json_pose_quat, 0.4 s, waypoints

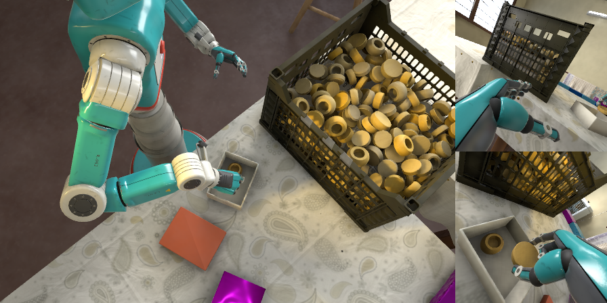R 254 -220 66, 3 14 -99, 100 -5 2, 21, tips 11 10 82, 11 53 83, 4 29 41, -7 27 37, -14 27 34. L 228 79 49, 17 -98 -7, -98 -16 -14, 63, tips 10 8 81, 14 -69 82, 3 -70 83, -8 -70 80, -19 -69 68. Camera 265 -454 929, -3 33 -94, 100 8 0
{"right": {"position": [0.254, -0.220, 0.066], "rotation": [0.040, -0.722, -0.688, -0.059], "gripper": 0.021, "thumb": [0.011, 0.010, 0.082], "index": [0.011, 0.053, 0.083], "middle": [0.004, 0.029, 0.041], "ring": [-0.007, 0.027, 0.037], "little": [-0.014, 0.027, 0.034]}, "left": {"position": [0.228, 0.079, 0.049], "rotation": [0.403, 0.525, -0.508, 0.550], "gripper": 0.063, "thumb": [0.010, 0.008, 0.081], "index": [0.014, -0.069, 0.082], "middle": [0.003, -0.070, 0.083], "ring": [-0.008, -0.070, 0.080], "little": [-0.019, -0.069, 0.068]}}

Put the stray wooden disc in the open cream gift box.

{"right": {"position": [0.253, -0.220, 0.044], "rotation": [0.041, -0.722, -0.688, -0.059], "gripper": 0.006, "thumb": [0.013, 0.029, 0.078], "index": [0.012, 0.034, 0.079], "middle": [0.004, 0.030, 0.041], "ring": [-0.007, 0.027, 0.038]}}
